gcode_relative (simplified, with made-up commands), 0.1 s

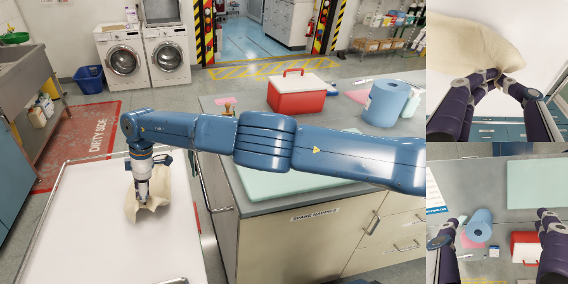R 547 -226 423, 0 0 -100, 0 100 0, 126, tips 0 -75 146, 12 74 147, -12 74 147. L 375 792 135, -8 16 -98, -99 -10 6, 0, tips 0 7 146, 12 -6 146, -12 -6 148. Camera -136 678 676, 79 -15 -59, -21 -98 -3

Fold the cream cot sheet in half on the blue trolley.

T2 G91 G1 X-6.8 Y-2.0 Z-12.3 A-1.6 B-0.4 C0.1 S0.0
